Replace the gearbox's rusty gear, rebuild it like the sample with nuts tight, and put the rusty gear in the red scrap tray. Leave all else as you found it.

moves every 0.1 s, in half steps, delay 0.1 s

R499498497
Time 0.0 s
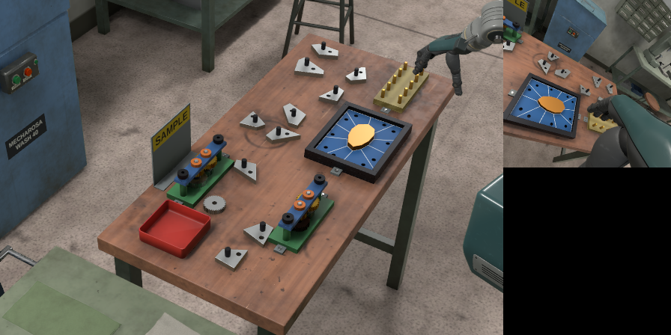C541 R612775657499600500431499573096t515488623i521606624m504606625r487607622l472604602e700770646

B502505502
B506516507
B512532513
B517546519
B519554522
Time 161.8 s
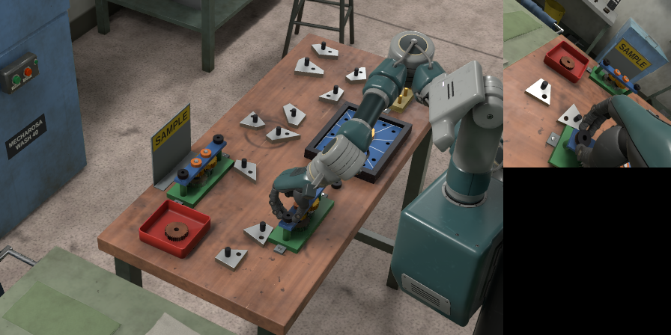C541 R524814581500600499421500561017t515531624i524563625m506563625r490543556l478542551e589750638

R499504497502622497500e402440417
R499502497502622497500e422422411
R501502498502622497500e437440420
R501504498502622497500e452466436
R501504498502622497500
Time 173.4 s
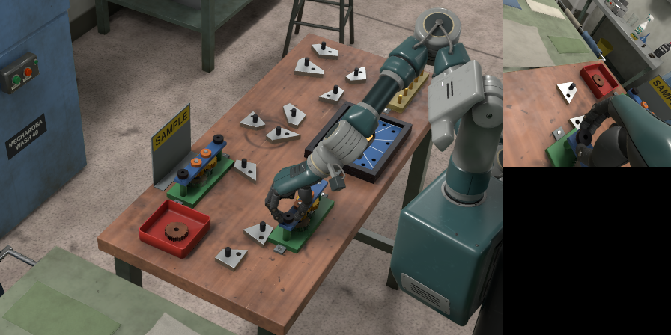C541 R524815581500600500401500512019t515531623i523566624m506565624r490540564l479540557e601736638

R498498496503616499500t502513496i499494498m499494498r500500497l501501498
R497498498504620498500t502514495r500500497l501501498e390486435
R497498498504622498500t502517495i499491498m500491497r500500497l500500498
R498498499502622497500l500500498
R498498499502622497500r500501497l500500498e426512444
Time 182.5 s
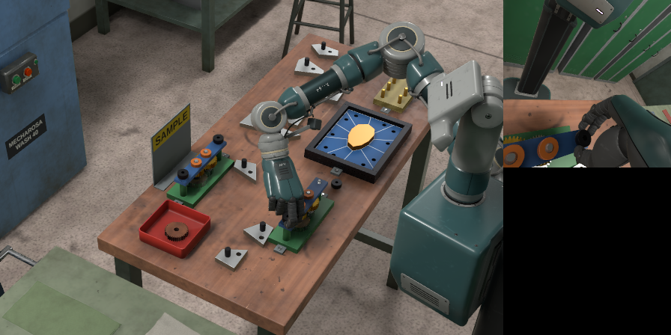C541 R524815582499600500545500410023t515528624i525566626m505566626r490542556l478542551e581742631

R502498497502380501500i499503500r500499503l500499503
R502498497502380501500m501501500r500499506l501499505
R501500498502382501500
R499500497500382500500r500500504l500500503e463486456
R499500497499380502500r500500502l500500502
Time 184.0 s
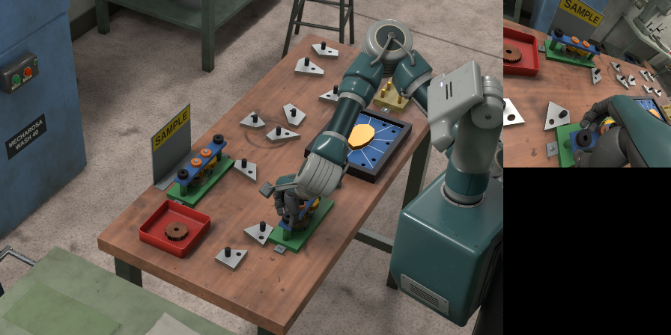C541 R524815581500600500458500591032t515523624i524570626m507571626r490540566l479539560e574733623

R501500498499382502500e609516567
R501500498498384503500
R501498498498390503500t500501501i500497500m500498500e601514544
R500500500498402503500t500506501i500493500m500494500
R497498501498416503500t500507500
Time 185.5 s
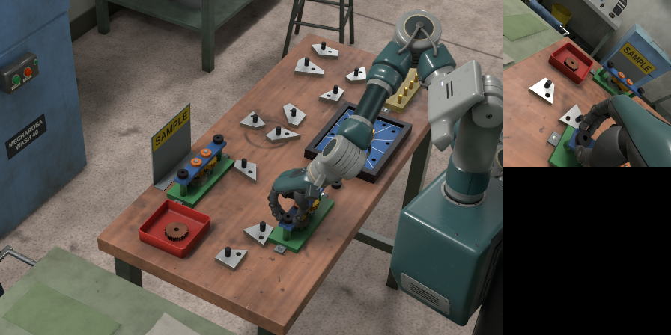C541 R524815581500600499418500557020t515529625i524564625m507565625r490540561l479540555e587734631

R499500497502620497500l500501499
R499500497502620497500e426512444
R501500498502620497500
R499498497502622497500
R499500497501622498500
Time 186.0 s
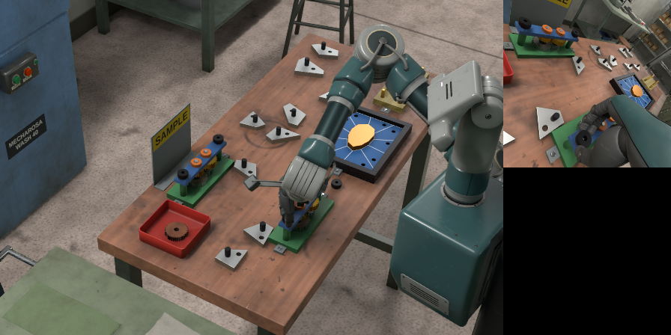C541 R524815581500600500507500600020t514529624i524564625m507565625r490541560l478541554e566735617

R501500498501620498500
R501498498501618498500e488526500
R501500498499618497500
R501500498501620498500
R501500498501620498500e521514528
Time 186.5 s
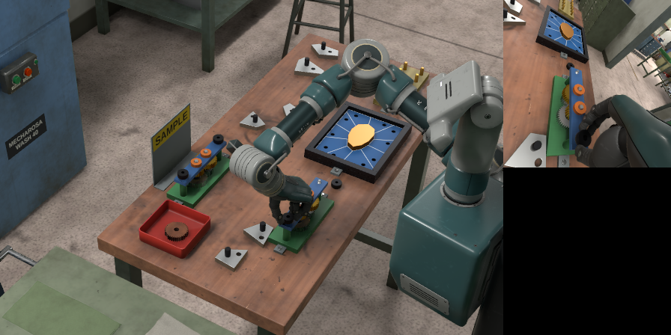C541 R524815581500600500594500535020t515529624i524564626m507565625r490541560l478541554e562743616

R501498498501620498500
R501498498501618498500
R501500498501618498500t500504499r500501499
R501498498501618498500i500497499m500499500
R501498498500620500500r500500501e580486553
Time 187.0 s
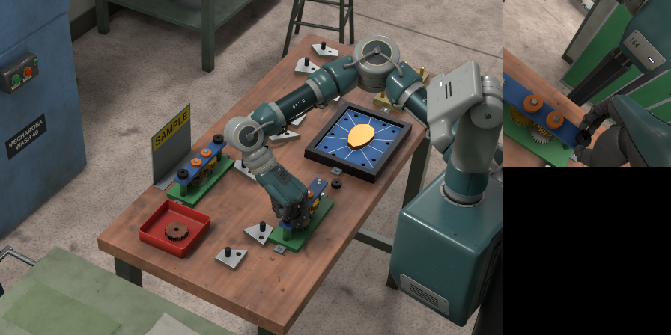C541 R524815581500600500584500445020t515529624i524564626m507565625r490542560l478541554e570745625

R501498498500620500500l501499501
R502498497500610500500
R500498496500594500500
R499498497500564500500
R498498496500530500500t505504500i499498500m499497499
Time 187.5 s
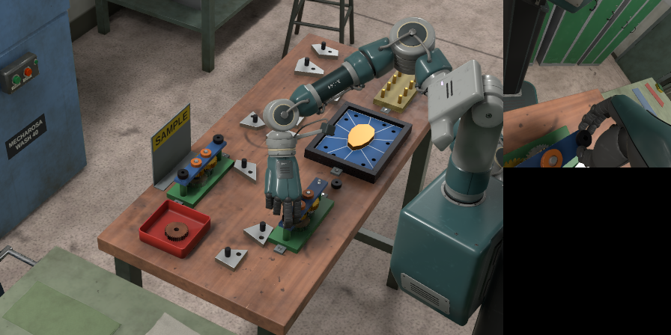C541 R524815582500600500502500400020t512529624i524563625m507566625r490541561l479540555e590739635

Rt506505500m499496499
Rr500500499l500501499
Rt505506499
R499500497t503504499m500498499
Rt501501500i500499500m500499500l500499501
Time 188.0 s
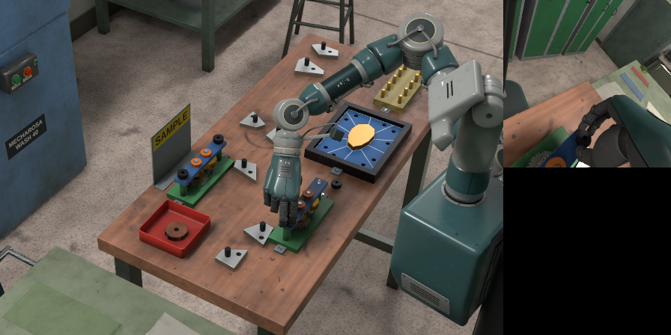C541 R524815582500600500489500401019t513530624i524563626m506565625r490541560l479541554e593738636

R499500497500494500500t500499500i500501500m500501500r500500501
R499500497500476500500t500498500i500502500m500502500
R498500496500454500500t501498500i500503500m500502500
R498500496500432500500t501497500i500503500m500503500
R499500497501416503500t501495500i500506500m500505500r500500501l501500501
R500500496501408503500t501496500i499505500m500503500r500500502l500500502e431518468
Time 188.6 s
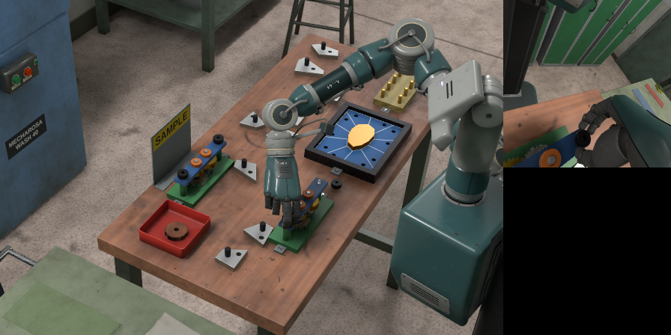C541 R524815581500600500517500401025t513527624i525566626m506568626r490541561l478540555e587741634

R500500496500410500500t502506500i499494500m500495500r500499505l500499504
R500498496500426500500t501506500i499494500m500494500
R501500498500444500500t501506500i500493500m500494500
R501500498500470500500t500501500i500497500
R501500498500494500500t501511497i499492498m500495498r500500499l501501499
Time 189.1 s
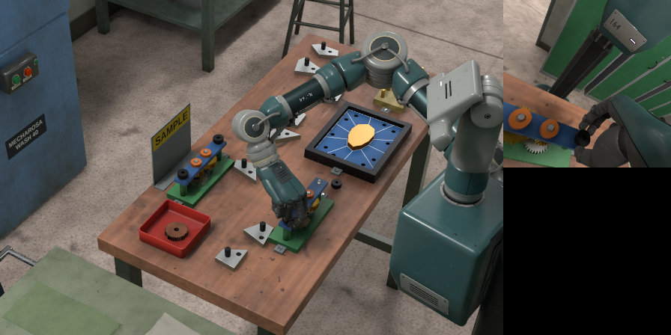C541 R524815581500600499575500434022t515528625i524565626m506565626r490540566l478539559e573745627

R501500498503520499500t502522493i498487496m500491496r500500497l501501498
R501500498503544499500t502528489i498484494m500488494l501500497
R501498498501568498500r500500497l500500497e544492528
R501498498500586500500t505528489i497484494m499487494r500500497
R501498498500592500500l500501498
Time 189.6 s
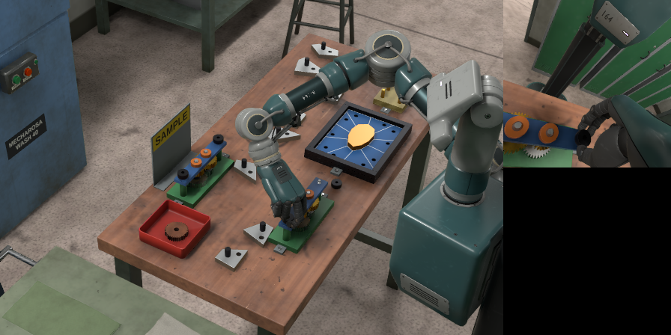C541 R524815581500600500559500419017t511531624i525562626m507563625r490540563l479539556e577744630

R501498498500590500500t511526490r500500497l501501498
R498498496500576500500t513525491i497488496l501501498
R498498496500558500500t514524491r500501497l500501498e543474509
R497498498500532500500t515523492i497489496m499487495l500500498
Rt516522493i497490497r499501498l500501498
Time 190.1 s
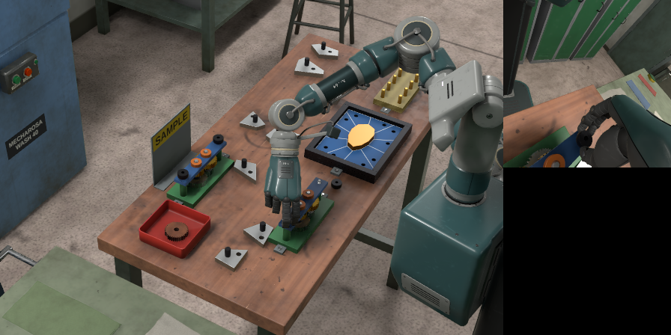C541 R525815581500600500495500400016t507532623i525560625m507564625r491541559l479541553e592739636

R497498498t517520494i497491497m499488496l500501499
Rr499501499
Rt514518495i497491497m499490496
Rt507509498i499496499m500495498
Rt499500500i501500500m500501500r500499500
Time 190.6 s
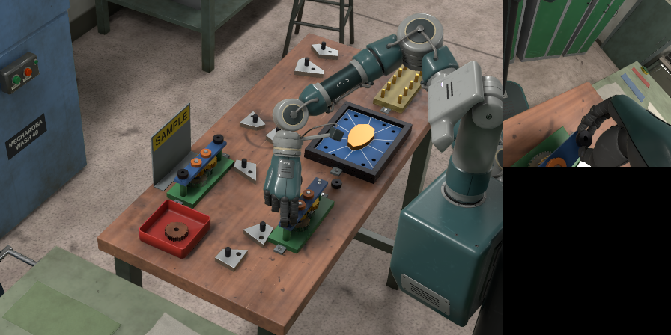C541 R525815581500600499490499401017t509531624i524561625m506564625r490542556l478542551e593738636

R497498498502488501500i500501500m500501500
R497498498501468503500t501499500i500502500m500501500
R498500496501442503500t501498500i499502500m500502500
R498500496500420500500t504499500i499500500m500500499r500500502l500499502
R498500496500418500500t507502500i498497499m500499499r500499509l501497508
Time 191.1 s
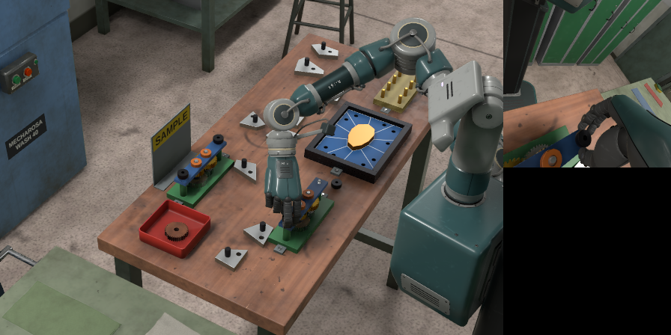C541 R524815582499600500516500401022t508528624i525564626m507567626r490541557l478542551e589740635

R499500497500430500500t507513497i498492498m499493498r500500508l501498507
R501500498500454500500t505523493i497486496m499489497r500501502l500500502
R501500498500478500500t504529489i497483494m499488495r500500497l500500497
R502500497500506500500t502524492i498485495m500491497r500500497l501500498
R504498498500530500500t501519494i498487496m500494498r500500497l501501498
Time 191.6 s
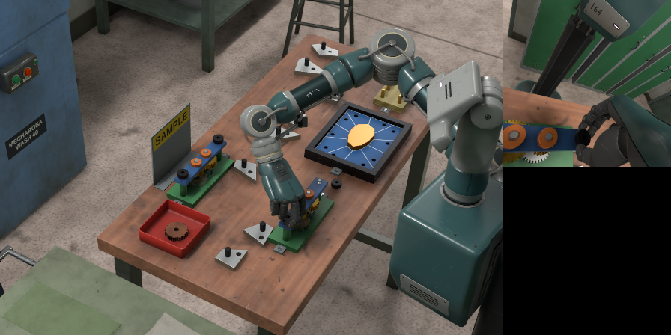C541 R524815581500600499555499416017t514531624i524564626m506563624r490540562l479540556e578744630

R504498498501556498500r500501497l501501498
R501500498501578498500t503521493m500493497e558478524
R501500498501582498500t505518494i498489496m500493497r500501497l500500498
R501498498500570500500t507520494i498488496m500492496l500500498
R499498497500544500500t511521493i498488496m499490496r500501498
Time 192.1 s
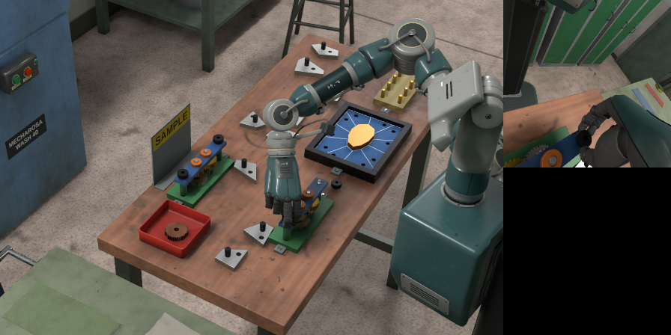C541 R524815581500600500503500400016t506532623i524562625m506564625r490542558l479541553e589740635

R498498496502520501500t514523492m499488495l500501499
Ri497489496r500501499
Rt516522493
Rt517521493
R498498499500502500500t512515496i498492498m499492497
Rt504505499i499498499m500498499
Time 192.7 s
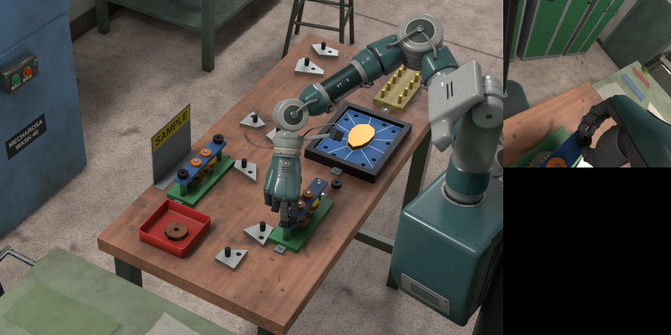C541 R524815581500600500490500401015t504533623i525561625m507564625r490543556l478541551e593738636

Rt500499500i500501500m500501500
Ri500501500m500501500
Rt501498500i500502500m500501500
R498498496t501497500i500503500m500502500
R498498496t504492501i500508500m500506500r500499502l500499501
Rt507492501i500510500m500507500r500497503
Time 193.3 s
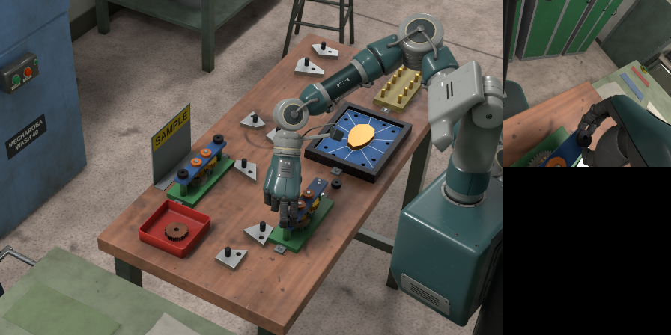C541 R524815582500600500489500401021t504530623i525564625m507568625r490543556l478541551e593738636

Rt508494501i499507500m500504500r500498506l500498505
Rt507497501i499502500m499500500r500499504l500499504
R501496498i499499500r500500503
R501488498i499499500m500499500r500500502l501500502
R503474499t502504500i499497500m500498500r500500504l501499504
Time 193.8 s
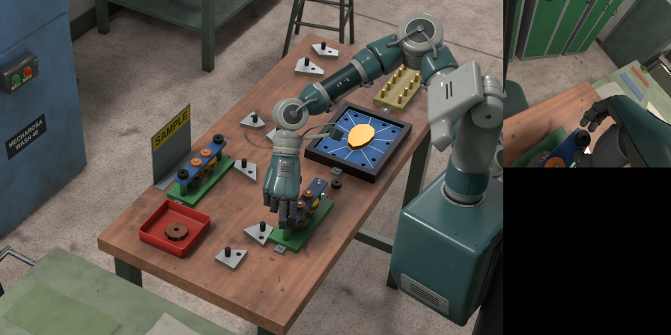C541 R524815582500600500489500401035t514522624i524572625m506572625r490540562l478540556e593738636

R510462506500504500500t501505500i500495500m500496500
R521458519500508500500m500496500l500500502
R540470543500516500500t500501500i500499500m501500500
R554490559500522500500t501508498i499496499m500497499r500500499l500501499
R556508560500524500500t500501500i500499500m500498500r499500500l501500500
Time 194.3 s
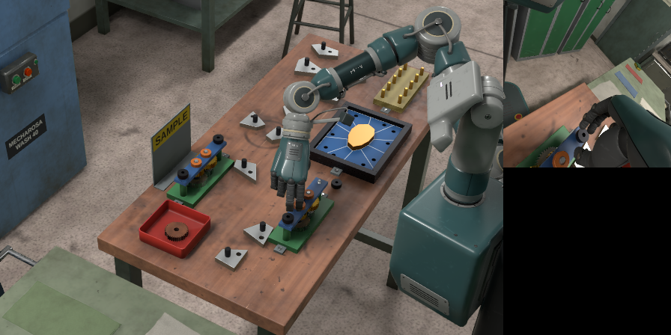C541 R530807588500600500481500402026t515527624i524567625m507569625r490540566l479539560e601734637

R544518544500518500500t500505499i500497499m500497499r500500499
R524524523501510498500t501511497i499494498m500494498r500500497l500500498
R508526507t500497501i500501501m500500501r500500501l499500500
R501522498l500500501
R500518496t499492502i501504501r500500502
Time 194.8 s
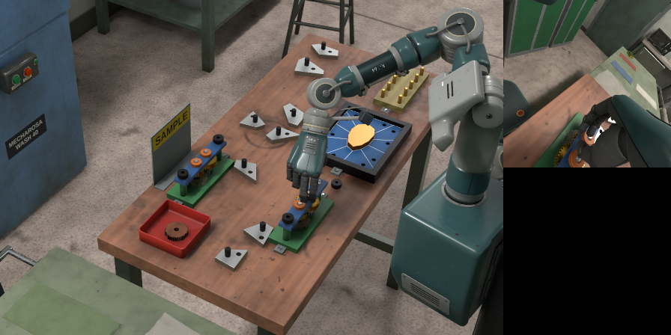C541 R537812596500600499470500405016t516533623i523564625m506564624r490540565l478539559e615737641

R502514497
R501514498
hold
Rt500498500
hold
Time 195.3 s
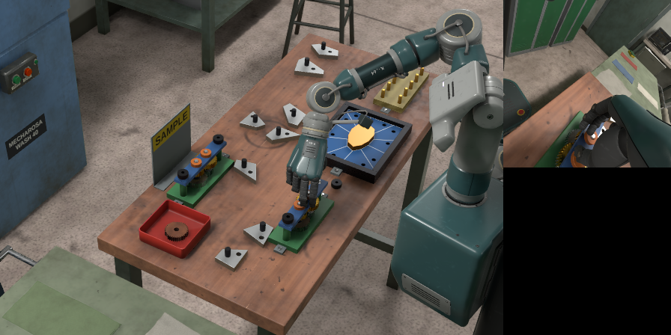C541 R537814596500600500470500404023t516528624i524566625m506566625r490540566l479539560e614738641

hold
R501508498t499496501i500502500m500503501
R501498498t499493501i500504500m500506501
R503484502500494500500t498492501i500504500m500507501
R510472515500472500500t498492501m500507500
R519466531499448502500t499498500m500501500
R528476548499426502500t501502500e478510501
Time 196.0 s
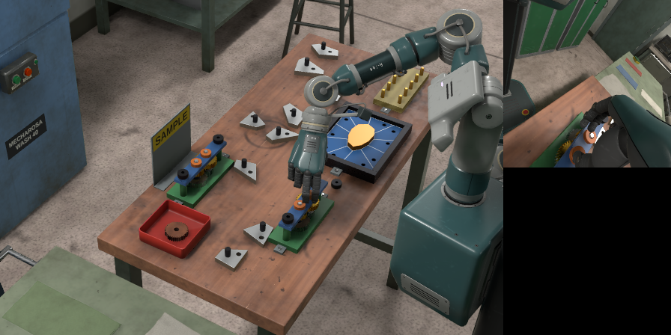C541 R538810599500600500482500402036t514520625i524570625m506573625r490540566l479539560e615738641

R532490557499412502500m500498500
R534498561502404501500
R536502562502402501500
R538502563500402500500
R538504563500400500500e472504496
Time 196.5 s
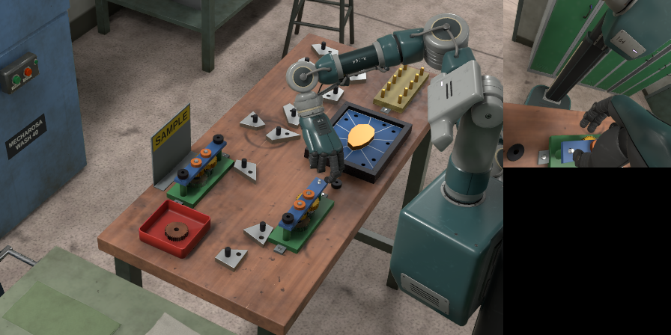C541 R547808614499600499556500417033t515523625i524570625m506571625r490540566l479539560e608741641

R535516564503400499500e479504497
R534530561503404499500e490510501
R529550546503424499500e497518505
R521562532502446501500e499522506
R512558516502470501500
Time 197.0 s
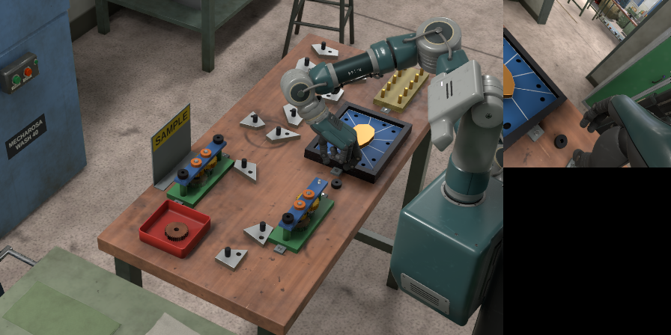C541 R555815629500600499598500478033t515523625i524570625m506571625r490540566l479539560e605743641

R504542505
R501520498
hold
hold
R499508497500500500500
R500520496
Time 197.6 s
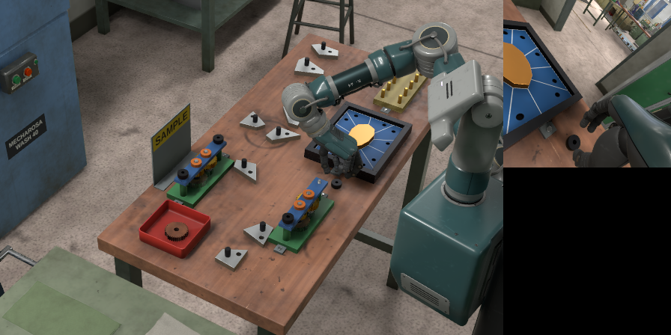C541 R556823630500600500599500487033t515523625i524570625m506571625r490540566l479539560e604747642

R500532496
R502536497t500503500i500498500m500497500
R502532497t500505500i500492500m500491500
R502524497t500505500i500490500m500495500
R499512497t500505500i500495500m500495500
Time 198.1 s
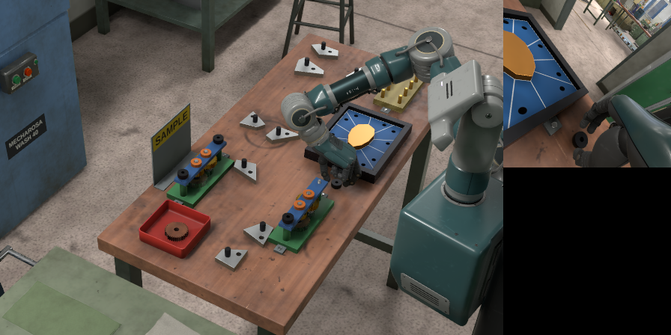C541 R556830630500600500599500487027t515525625i524568625m506567625r490540566l479539560e602751643

Rt500502500m500496500
Rt501507498i499498499m500496499r500500499l500500499
Rt502514496i498493498m499494497r500500497l500500497
Rt502522493i498490497m499491496
Rt501517495i499492498m500493497r500500497l501501497
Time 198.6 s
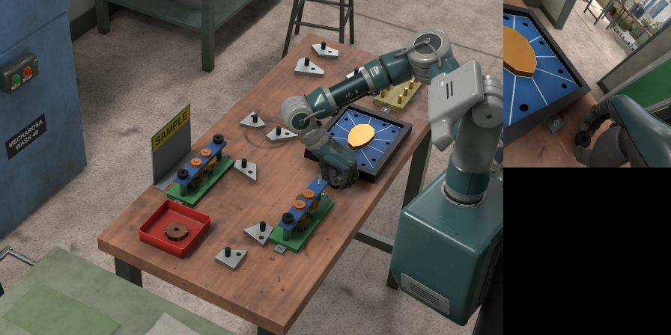C541 R555831630500600500599500487019t515529624i524563625m506563625r490540565l479539559e602751643

Rt501513496i499493498m500494498r500500497l501501497
R502494497t501515495i499492497m500493497r500500497
R501482498t501518494i499491497r500500497l500500498
R501464498t501513496i499493498m500494497r500500497l500500498
R499444497l500500498
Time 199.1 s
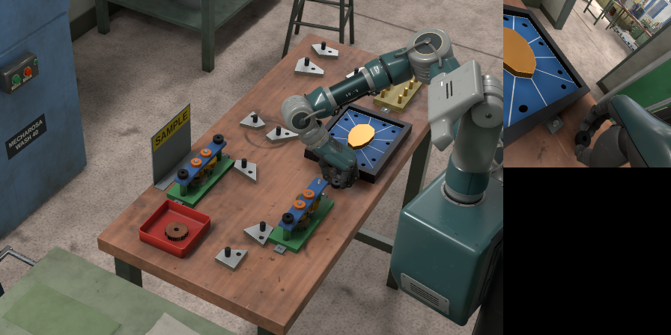C541 R556830630500600500599500487018t515530624i524562625m506563625r490540560l479540554e602751643

R498426496500492500500r500501498l500501498
R495412493500476500500t502515495m500493497e506454490
R493420489500452500500t502517495i498491497m500492497l500501499e499452486
R490444485502426501500t502519494i498490497m500491497r499501499l500501499e490442478
R488468481500410500500m499491496e491448479
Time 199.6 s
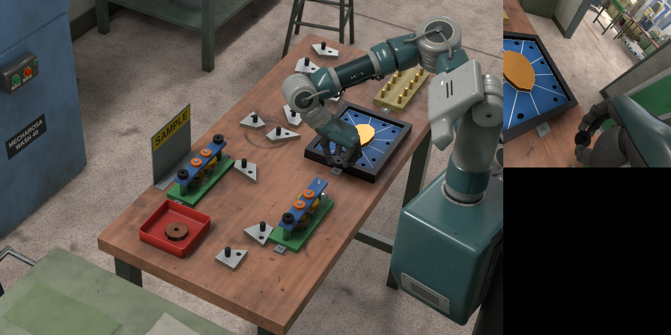C541 R555813629500600499600500503018t515530624i524562625m506563625r491541557l478541552e604742641

R488480481500404500500r500501499e497464485
R488488481500404500500r500502499e510480494
R488492481499404502500e519488499
R488492481499402502500e529490502
R489494480499402502500e541492505
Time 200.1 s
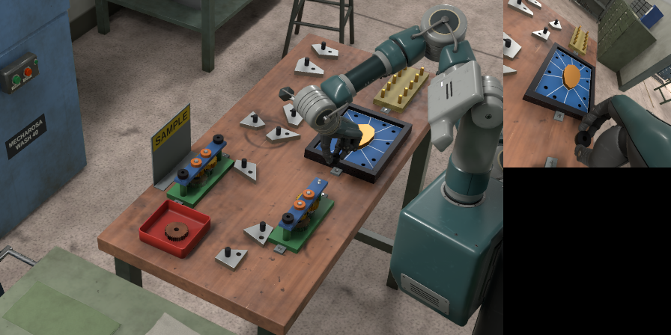C541 R552808626500600500566500575018t515530624i524562625m506562625r490543556l478542551e605733638

R489496480501402503500
R489498480501404503500e562520517
R488500481499404502500e572528518
R488500481499404502500e582530514
R488498481499404502500e589530509
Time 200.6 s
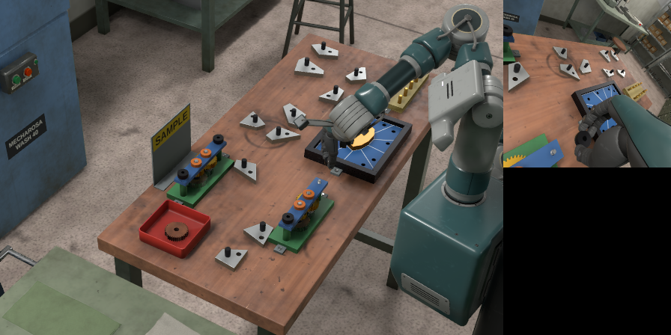C541 R549807621500600500487500599018t515530624i524562625m506562625r490543556l478542551e618735640

R487498479499402502500e593536507
R486498480499402502500e592538504
R488500481501404503500
R488504484500410504500
R490510485498420503500
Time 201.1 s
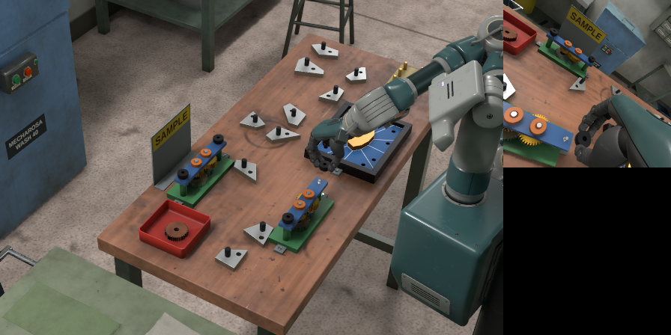C541 R545807617501600501417500556018t515530624i524562625m506562625r490543556l478542551e638742642

R491514488497438501500
R493516492497460501500
R497516494499478502500t500519494m500492497
Rt500513497i499493498m501495499
hold
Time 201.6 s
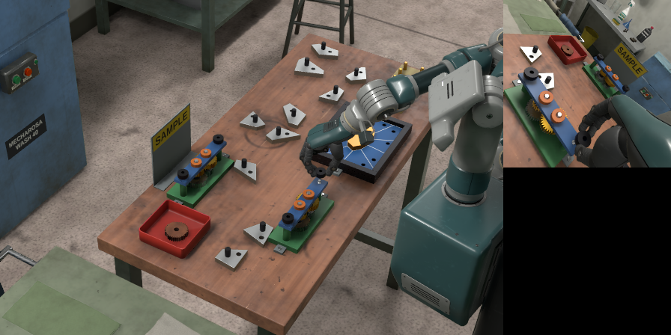C541 R543811615500600500401500511018t515530624i524562625m506562625r490543556l478542551e644748642

R499500497500500500500m500494498
R499500497
hold
hold
R500506496
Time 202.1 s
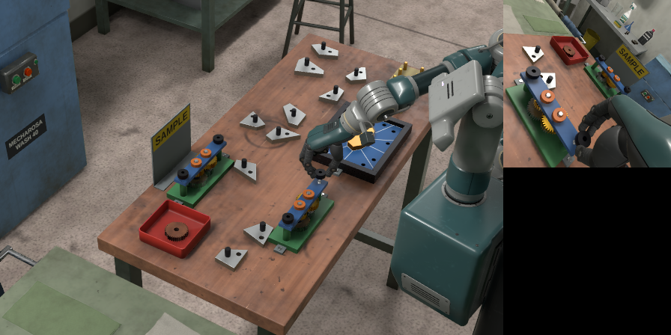C541 R543811615499600500401499510018t514529624i524562625m506563626r490543556l478542551e644749642

R499514495e497498501
R499518495
R498514496
R501508498
Rt502515495m500494497
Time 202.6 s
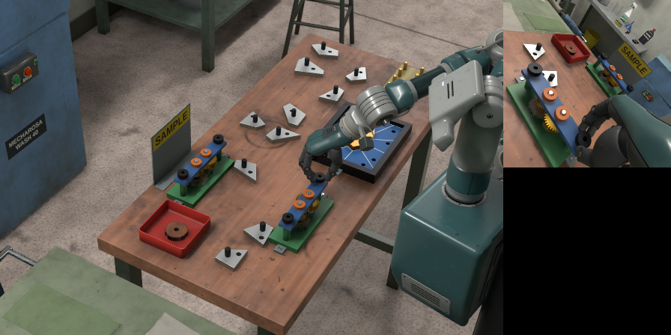C541 R543814615499600500401499510018t514529624i524562625m506563625r490543556l478542551e643749642

Rt502517495i499492497m500493497
Rt503519494i498491497m500492497
Rt503520494m500492497
R501502498499516497500i498491497
R502502497499544497500
R502502497502576497500e453498510
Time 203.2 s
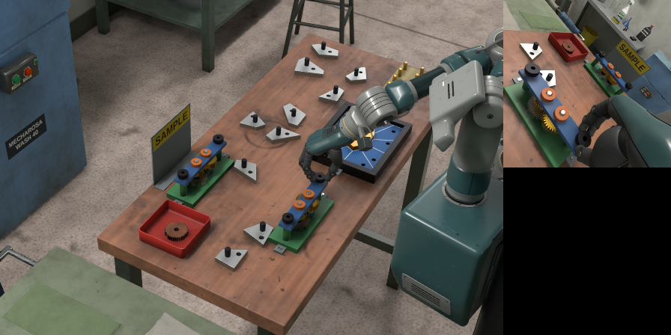C541 R543814615500600500401500517018t515530624i523562625m507563625r490543556l478542551e643749642

R502502497502598497500
R500502496501612498500
R500502496501618498500
R500502496502620497500e358468486
R499502497502622497500e364468475
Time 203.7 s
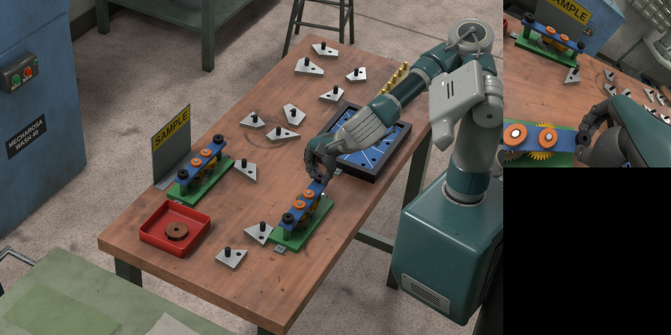C541 R543814615499600499460500591018t515530624i523562625m507563625r490543556l478542551e615743643

R499502497502622497500e381476471
R500502496500622496500e399468463
R500502496500622496500e415456456
R500502496502622497500e435464461
R500502496502622497500
